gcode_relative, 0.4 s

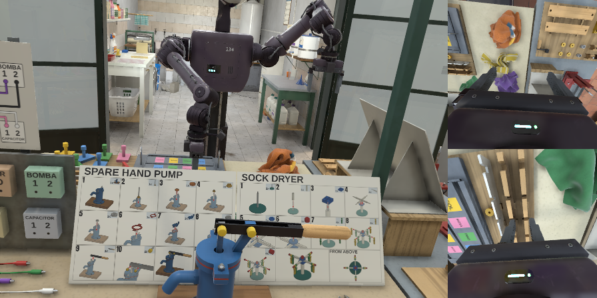R 626 -107 127, -1 -1 -100, 100 0 -1, 29. L 402 410 420, 0 0 -100, 0 100 0, 110. Base. Camera 1864 -144 664, -94 10 -34, 8 99 8

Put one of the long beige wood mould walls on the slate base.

T1 G91 G1 X1.1 Y-1.5 Z-6.7 A0.2 B0.1 C-0.2 S29.2
T2 G91 G1 X-0.8 Y-0.3 Z0.4
